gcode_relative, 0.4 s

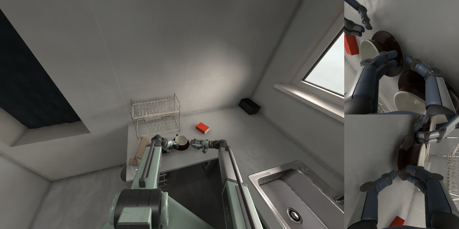R 611 183 45, -15 87 -47, -9 46 88, 18, tips 0 -18 146, 12 17 146, -12 17 146. L 503 297 45, 48 -30 -82, -77 30 -56, 18, tips 0 18 146, 12 -17 147, -12 -17 147. Camera 33 43 892, 65 38 -66, 51 -86 0

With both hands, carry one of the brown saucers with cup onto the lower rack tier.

T1 G91 G1 X-3.2 Y17.5 Z-10.3 A-1.1 B-0.1 C0.1 S17.7
T2 G91 G1 X13.9 Y-8.6 Z-11.8 A-3.6 B-7.1 C0.7 S17.7
